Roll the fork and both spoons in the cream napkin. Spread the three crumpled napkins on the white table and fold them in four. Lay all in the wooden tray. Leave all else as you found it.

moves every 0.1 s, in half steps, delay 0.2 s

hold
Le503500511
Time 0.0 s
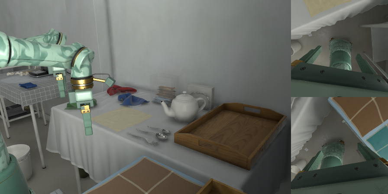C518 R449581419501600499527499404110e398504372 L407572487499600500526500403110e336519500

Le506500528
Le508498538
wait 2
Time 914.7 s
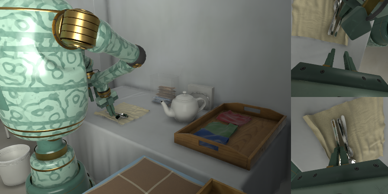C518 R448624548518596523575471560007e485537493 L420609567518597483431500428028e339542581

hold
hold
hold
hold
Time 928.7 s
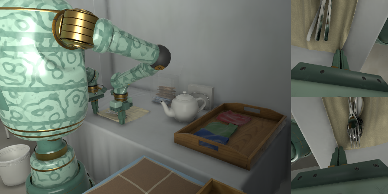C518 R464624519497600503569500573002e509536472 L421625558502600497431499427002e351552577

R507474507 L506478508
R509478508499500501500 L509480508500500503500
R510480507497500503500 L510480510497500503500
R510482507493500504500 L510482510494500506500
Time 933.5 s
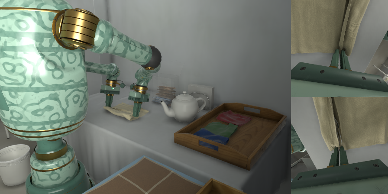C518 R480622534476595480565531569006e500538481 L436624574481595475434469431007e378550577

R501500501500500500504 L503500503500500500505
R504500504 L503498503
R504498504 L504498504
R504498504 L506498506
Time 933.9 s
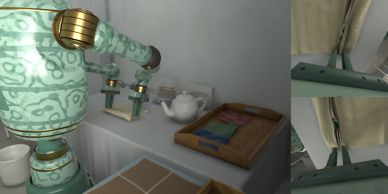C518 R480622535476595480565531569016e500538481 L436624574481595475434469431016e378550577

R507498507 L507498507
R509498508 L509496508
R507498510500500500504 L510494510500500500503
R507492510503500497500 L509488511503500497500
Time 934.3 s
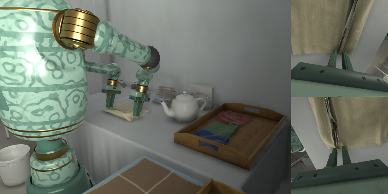C518 R481622536476595480565531569016e499538482 L438624576481595475434469431016e380550577

R509482508507500496500e516480498 L507480510506500494504
R509472508510500493500 L506470508508500491500
R510464510513500490500 L506464508510500487500
R509466508513502490500 L504468510510500487500
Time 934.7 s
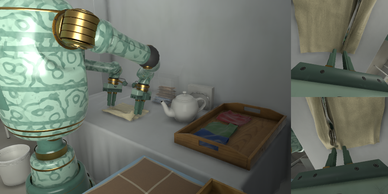C518 R483620538477596482565529570020e499536483 L440622578483596477434471431020e381548577

R504474504511502494503 L503476506505500491500
R501484501 L501484501504500496500
hold
hold
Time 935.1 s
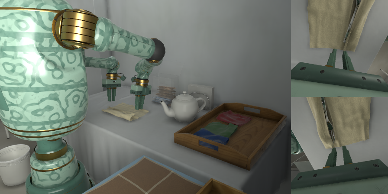C518 R484613540483598491567518572023e505530480 L441615580491598483432481429020e375546580

hold
hold
hold
R503500506503500497500 L506500506501500499503
R509500514506500494503 L512500514504500496505
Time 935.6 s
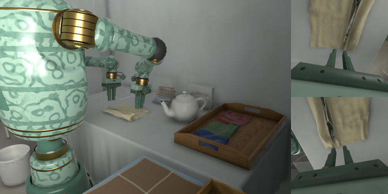C518 R485613540483598491567518572023e505530480 L441614580492598484432482429020e375546581

R516500524508500491500 L520498522507500493500
R519502532511500488500 L526498531508500491500
R523502536514500486500 L532498536510500490500
R523502539517500485503 L535498539513498490503
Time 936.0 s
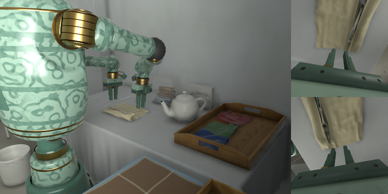C518 R487613544488599496568511572026e505530481 L444614583495599487431487429025e376546580

R525502538517500485500 L535498539514498488500
R521502534515500487500 L530498535513500490500
R515502525511502488500 L523498525508500491500
R510500518507502493500 L515498517506500494500
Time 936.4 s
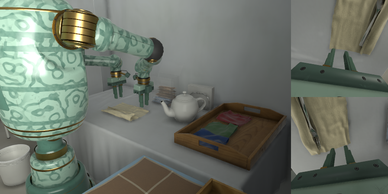C518 R492614552498600507569496573029e503530483 L451614592503600495431498428028e380546579

R506500508504500496500 L509500508
hold
L500498500501500499500
hold
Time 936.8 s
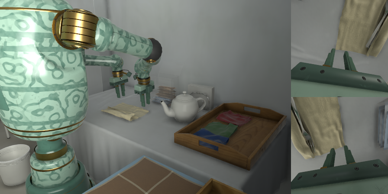C518 R494614555503599511569490572029e501531484 L454615595506600498431503428028e382546579

L499500499
hold
hold
hold
L500498497
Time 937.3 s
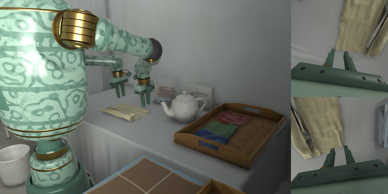C518 R494614555503599511569490572029e502531484 L454615595506600499431503428028e382546579

hold
hold
hold
R500504503499500501500 L500506500
R503512506497500503500 L501514501500500503500
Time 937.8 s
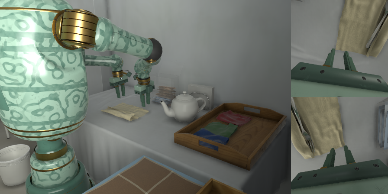C518 R494614555503599511569490572029e502531484 L454614594506600499431503428028e382546579

R507520510493500504500 L501522501
R507526513493500504500 L501526501500500503500
R506526511493500504500 L500528500499500504500
R504524507494500503500 L500526500
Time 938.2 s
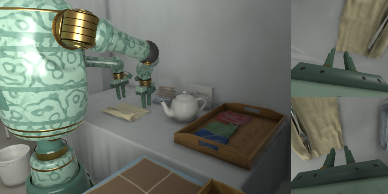C518 R496617557501600508569494572029e498533486 L455618595505600498431502428028e384547578

R503520503 L500522500
R500516500 L499516501
R499514499 L499512501
R500512500 L500512500
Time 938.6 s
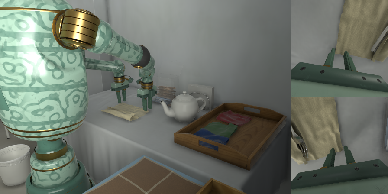C518 R496622558498600504569498573029e490537490 L455624595503600498431500428028e387548575

R500508500 L501510499
R500506500 L499506499
hold
R499502499500500500497 L500500500
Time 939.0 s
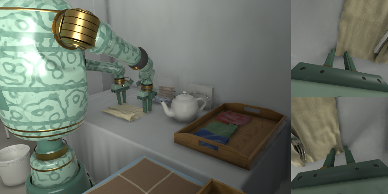C518 R496625558499600505569498572029e487539491 L455626595503600498431500428028e388549574

R500502500500500500497
hold
hold
hold
